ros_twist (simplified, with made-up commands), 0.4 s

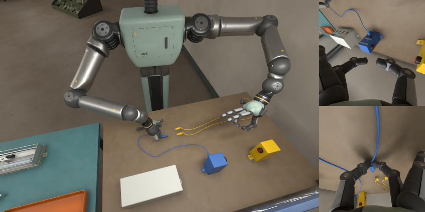R 414 -11 839, 3 38 -92, -100 8 0, 1, tips 0 -11 145, 23 101 131, 0 7 147, -23 99 132. L 515 372 1026, 44 -54 -72, 22 84 -50, 18, tips 0 19 129, 23 -103 129, 0 -17 131, -23 -103 129. Base. Camera 833 -24 1643, -63 3 -78, 9 99 -4

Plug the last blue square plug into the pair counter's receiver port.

right_twist: {linear: {x: 0.002, y: -0.003, z: 0.049}, angular: {x: 0.00, y: 0.00, z: 0.00}}
right_gripper: {position: 0.000}
right_thumb: {thumb_x: 0.000, thumb_y: -0.015, thumb_z: 0.008}
right_index: {index_x: 0.000, index_y: -0.018, index_z: 0.012}
right_middle: {middle_x: 0.000, middle_y: 0.023, middle_z: 0.013}
right_ring: {ring_x: 0.000, ring_y: -0.019, ring_z: 0.013}
left_twist: {linear: {x: 0.000, y: 0.000, z: 0.000}, angular: {x: 0.00, y: 0.00, z: 0.00}}
left_gripper: {position: 0.018}
left_thumb: {thumb_x: 0.000, thumb_y: 0.000, thumb_z: 0.000}
left_index: {index_x: 0.000, index_y: 0.000, index_z: 0.000}
left_middle: {middle_x: 0.000, middle_y: 0.000, middle_z: 0.000}
left_ring: {ring_x: 0.000, ring_y: 0.000, ring_z: 0.000}
cmd_vel: {linear: {x: 0.000, y: 0.000}, angular: {z: 0.000}}
